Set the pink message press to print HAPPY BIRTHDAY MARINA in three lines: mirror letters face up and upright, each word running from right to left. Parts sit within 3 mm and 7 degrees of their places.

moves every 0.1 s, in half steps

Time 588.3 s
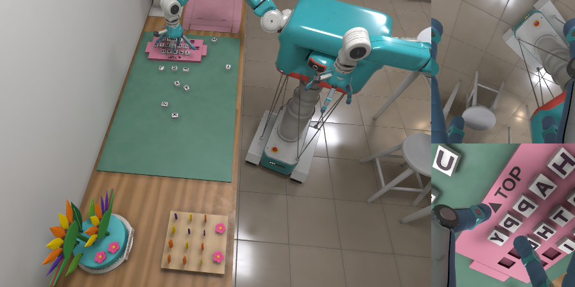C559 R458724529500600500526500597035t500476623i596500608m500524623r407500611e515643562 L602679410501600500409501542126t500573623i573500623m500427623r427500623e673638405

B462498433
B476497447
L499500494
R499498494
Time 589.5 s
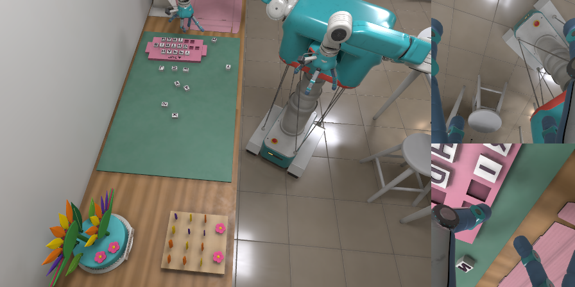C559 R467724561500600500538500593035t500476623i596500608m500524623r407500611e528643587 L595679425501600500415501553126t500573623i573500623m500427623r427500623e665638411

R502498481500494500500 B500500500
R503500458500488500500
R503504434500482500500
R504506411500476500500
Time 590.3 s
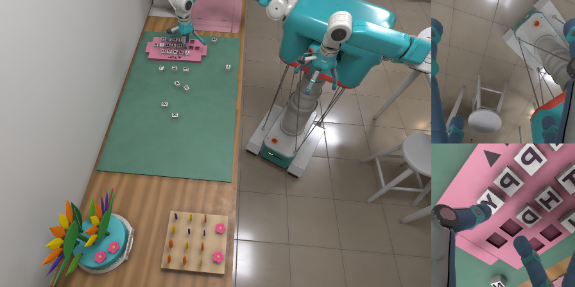C559 R468727530500600500509500600035t500476623i596500608m500524623r407500611e515656581 L595679425501600500415501553126t500573623i573500623m500427623r427500623e665638411

R504506386500470500500
R505506388498468500500
R507504388498468500500
R507504388500470502500
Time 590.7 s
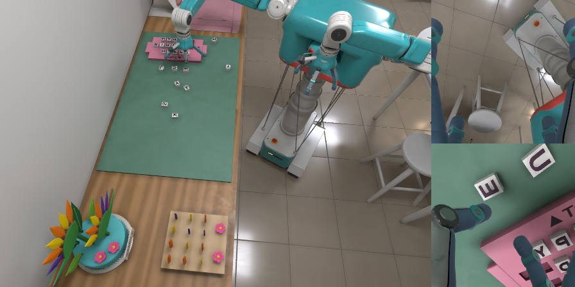C559 R469729505500600500486500599035t500476623i596500608m500524623r407500611e503675568 L595679425501600500415501553126t500573623i573500623m500427623r427500623e665638411

R507504388500470502500
R505504390500470500500
R505502398500472500500
R506500410499474502500
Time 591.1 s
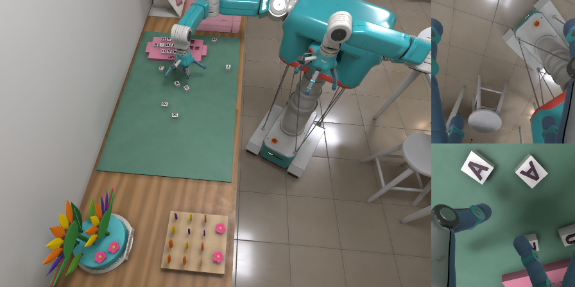C559 R469730482501600500465500594035t500476623i596500608m500524623r407500611e498685546 L595679425501600500415501553126t500573623i573500623m500427623r427500623e665638411

R505500433499480502500
R504504454500488500500
R501502477500494500500
hold
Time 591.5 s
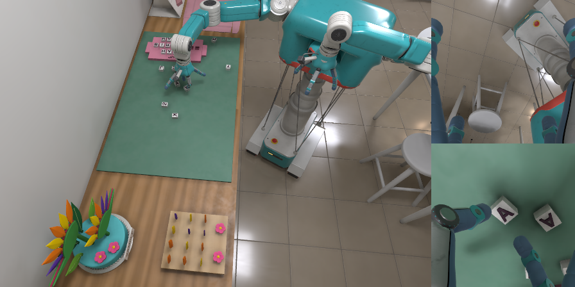C559 R470732471500600501455500589035t500476623i596500608m500524623r407500611e499688535 L595679425501600500415501553126t500573623i573500623m500427623r427500623e665638411

hold
hold
R501516504
R501532506498498500500
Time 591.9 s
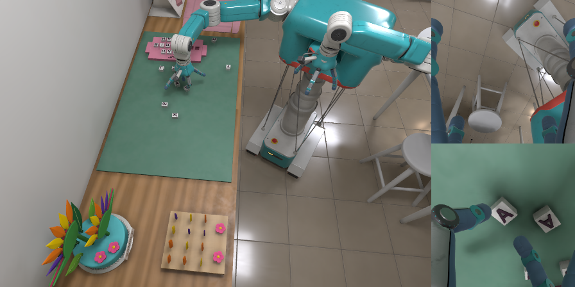C559 R470733471500600500455500589035t500476623i596500608m500524623r407500611e499688536 L595679425501600500415501553126t500573623i573500623m500427623r427500623e665638411

R501538504
R500530502t500505500m500495500r497500497
R502518501t500506500m500490500
Rt500506500m500495500
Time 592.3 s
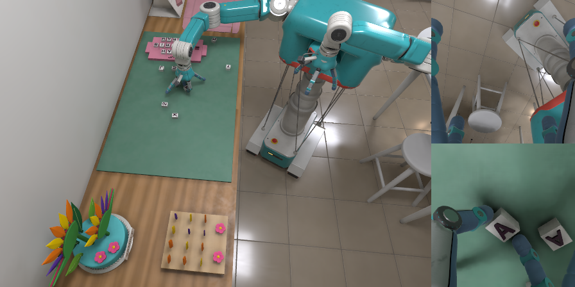C559 R470740471500600500454500589028t500480624i596500608m500521624r407500611e499691537 L595679425501600500415501553126t500573623i573500623m500427623r427500623e665638411

Rt500506500m500494500
Rt500503499i499500501m500496498r497500497
Ri497500503m500495497r498500499
Ri495500504m500495497r499500499
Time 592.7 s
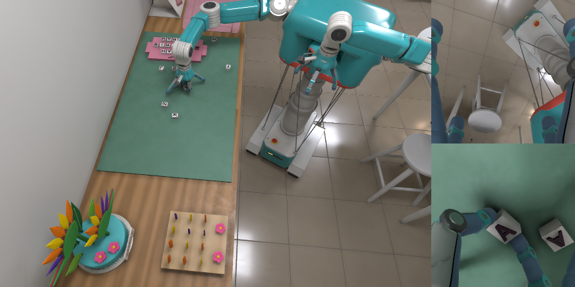C559 R470740471500600500454500589022t500482624i596500609m500518623r407500612e499691537 L595679425501600500415501553126t500573623i573500623m500427623r427500623e665638411

Rm500496498
Rt500503498m500497499r501500501
Ri498500502r503500502
hold
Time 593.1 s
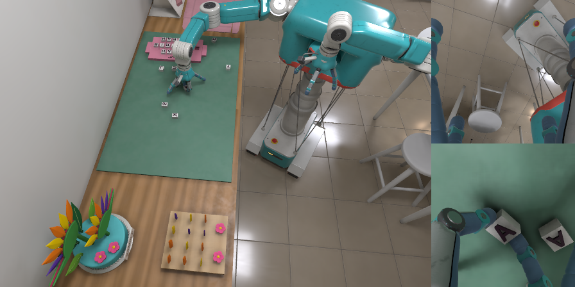C559 R470740471500600499454500589022t500482623i591500612m500517623r407500612e499691537 L595679425501600500415501553126t500573623i573500623m500427623r427500623e665638411

R500494500
R500478500i501500499r502500501
R501462504
R501454522500504500500
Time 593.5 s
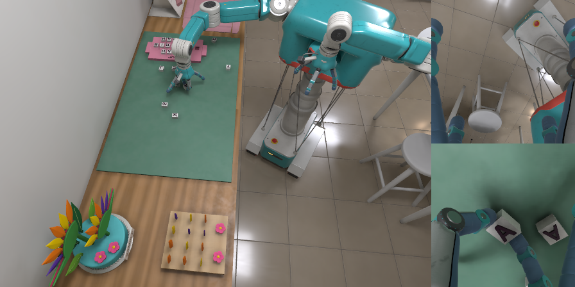C559 R470736471500600499454500589022t500482623i590500614m500517623r411500614e499689537 L595679425501600500415501553126t500573623i573500623m500427623r427500623e665638411

R502458545502510500500
R503474573502516500500
R504490598500522498500
R504498614500524498500
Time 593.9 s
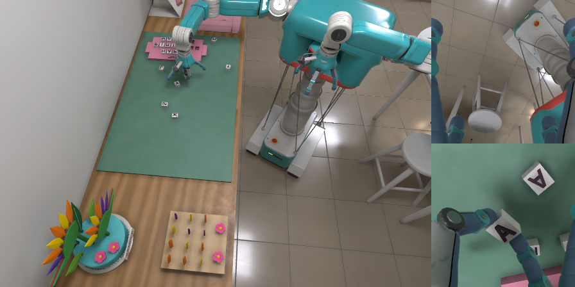C559 R470731482500600500462500593022t500482623i590500614m500517623r411500614e499684551 L595679425501600500415501553126t500573623i573500623m500427623r427500623e665638411

R503498620500526500500
R505498620500526500500
R505498620500526498500
R503498620500528498500
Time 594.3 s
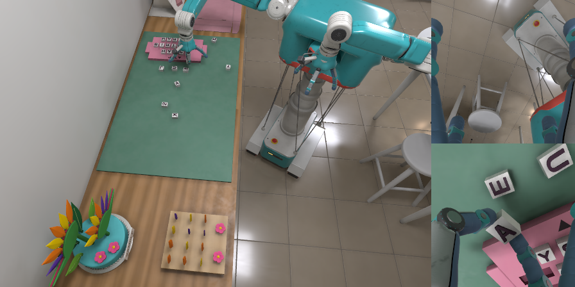C559 R471731511500600500483500598022t500482623i590500614m500517623r411500614e506670574 L595679425501600500415501553126t500573623i573500623m500427623r427500623e665638411

R503498618500526500500
R505500610500524500500e560410537
R504502598500522500500
R501506574500516500500
